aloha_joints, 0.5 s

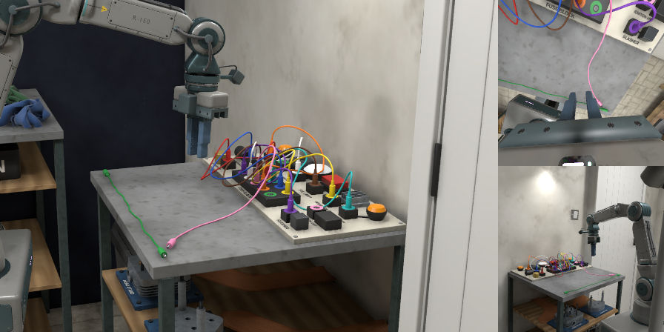R joints 8 14 8 93 -5 78 -33, 516 -20 150, -7 -6 -100, 57 -82 1, 18. Torso joints 372. Base. Camera 315 -1588 606, 18 94 -29, 98 -19 2
[0.137, 0.239, 0.146, 1.615, -0.092, 1.362, -0.582, 0.17, 0.372, 0.000, 0.000, 0.000]

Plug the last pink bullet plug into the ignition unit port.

[0.017, 0.387, 0.105, 1.796, -0.718, 1.537, -0.737, 0.17, 0.372, 0.000, 0.000, 0.000]
